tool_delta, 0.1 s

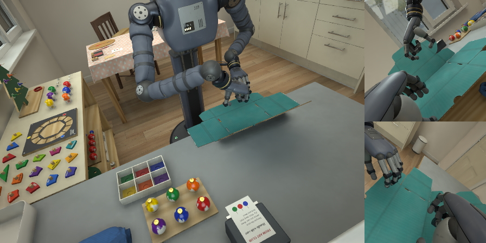R 139 545 701, 1 100 0, 97 -1 26, 33, tips 15 14 109, 15 80 110, 6 43 75, -10 40 66, -21 39 60. L 175 613 866, 4 86 -50, -5 50 86, 46, tips 15 -16 125, 21 -77 125, 4 -77 126, -13 -78 122, -28 -80 109. Base. Camera 1410, -12 65 75, 98 17 0

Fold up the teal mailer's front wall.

R501508504500500499501i500500500m500500499r500500500l500500500 L501509502498501501500t500500500m500500500r500500500l500500500 B500500500
